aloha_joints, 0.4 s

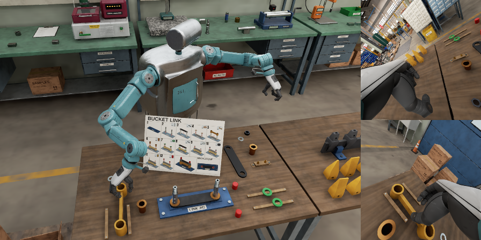R joints 35 66 -16 82 35 -102 101, 435 -636 143, 13 6 -99, -28 -96 -10, 33, tips 15 23 124, 21 71 125, 4 71 125. L joints 68 62 -41 112 63 -86 35, 520 322 272, 0 0 -100, -100 7 0, 33, tips 15 -14 109, 15 -80 110, 7 -44 74. Torso joints 307. Base. Camera 1123 -939 1118, -58 53 -62, 67 75 2
[1.193, 1.078, -0.721, 1.954, 1.101, -1.498, 0.613, 0.34, 0.015, -0.014, 0.109, 0.015, -0.080, 0.110, 0.007, -0.044, 0.074, 0.616, 1.161, -0.283, 1.436, 0.607, -1.779, 1.766, 0.34, 0.015, 0.023, 0.124, 0.021, 0.071, 0.125, 0.004, 0.071, 0.125, 0.307, 0.000, 0.000, 0.000]

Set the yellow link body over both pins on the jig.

[1.192, 1.078, -0.721, 1.954, 1.102, -1.497, 0.612, 0.34, 0.015, -0.014, 0.109, 0.015, -0.080, 0.110, 0.007, -0.044, 0.074, 0.772, 1.048, -0.392, 1.169, 0.447, -1.872, 1.808, 0.34, 0.016, 0.023, 0.124, 0.021, 0.071, 0.125, 0.004, 0.070, 0.125, 0.307, 0.000, 0.000, 0.000]
